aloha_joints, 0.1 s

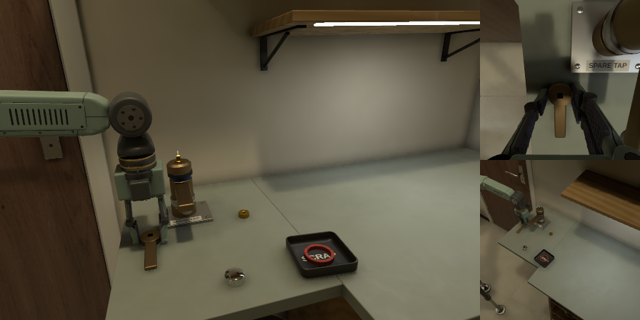R joints -57 105 86 128 79 84 -85, 612 -52 22, 6 2 -100, 24 -97 0, 40. Torso joints 581. Camera 86 -233 339, 95 -1 -31, -3 -100 -4
[-0.992, 1.830, 1.496, 2.229, 1.387, 1.467, -1.481, 0.34, 0.581]

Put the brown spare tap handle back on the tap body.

[-0.994, 1.836, 1.484, 2.226, 1.375, 1.474, -1.478, 0.26, 0.581]
